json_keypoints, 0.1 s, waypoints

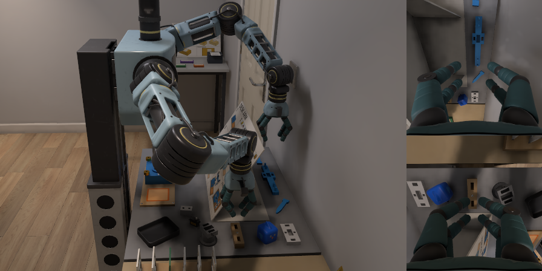R 304 -259 913, 0 1 -100, -100 0 0, 13, tips 18 -14 131, 19 15 131, -19 15 131, -19 -15 131. L 471 34 1009, -1 1 -100, 100 0 -1, 44, tips 18 30 131, 19 -30 131, -19 -31 131, -19 31 131. Base. Camera 130 -1139 1572, 7 90 -43, 100 -7 2
{"right": {"points": [303.4, -259.8, 1032.7, 320.3, -259.1, 912.7, 287.5, -259.2, 912.6], "thumb": [18.4, -14.3, 130.7], "index": [18.6, 14.7, 131.0], "middle": [-18.6, 14.7, 131.0], "ring": [-18.6, -14.8, 131.1]}, "left": {"points": [471.8, 33.3, 1128.6, 503.0, 33.9, 1008.3, 438.7, 34.1, 1008.8], "thumb": [18.3, 30.2, 130.9], "index": [18.6, -30.3, 131.1], "middle": [-18.6, -30.7, 131.0], "ring": [-18.6, 30.6, 131.3]}, "base": [0.0, 0.0, 0.000]}

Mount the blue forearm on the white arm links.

{"right": {"points": [303.2, -259.3, 1032.8, 320.1, -258.7, 912.9, 287.2, -258.8, 912.8], "thumb": [18.4, -14.5, 130.8], "index": [18.6, 15.0, 131.1], "middle": [-18.6, 14.3, 131.2], "ring": [-18.6, -14.1, 131.4]}, "left": {"points": [480.9, 33.5, 1038.6, 512.8, 33.1, 918.6, 448.9, 33.5, 918.6], "ring": [-18.6, 30.7, 131.3]}, "base": [0.4, 0.0, 0.000]}
